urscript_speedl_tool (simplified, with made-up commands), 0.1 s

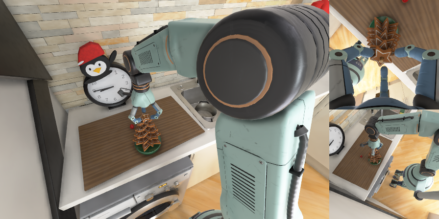R -84 427 414, 0 100 -1, 68 1 73, 48, tips 0 -32 132, 28 16 133, -27 16 132. Base. Camera 1539, 0 68 74, 100 0 0

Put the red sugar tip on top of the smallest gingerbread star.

speedl(in_tool([-0.001, -0.001, -0.085, 0.00, 0.00, 0.00]), a=5)
rq_move(168)
set_thumb([0.000, 0.000, 0.000])
set_index([0.000, 0.000, 0.000])
set_middle([0.000, 0.000, 0.000])
set_base([0.000, 0.000, 0.00])
